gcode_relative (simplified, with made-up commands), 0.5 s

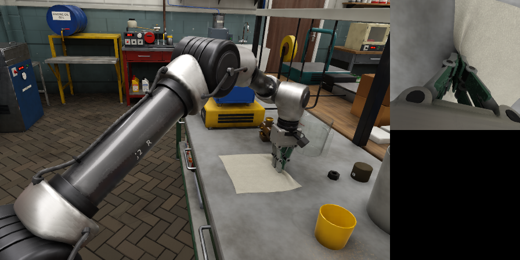R 704 -670 878, 0 0 -100, -4 100 0, 2. Camera 28 -267 1347, 89 -14 -43, -14 -99 3

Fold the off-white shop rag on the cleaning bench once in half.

G91 G1 X0.2 Y21.8 Z41.5 A-5.8 B-0.1 C-0.2 S0.7
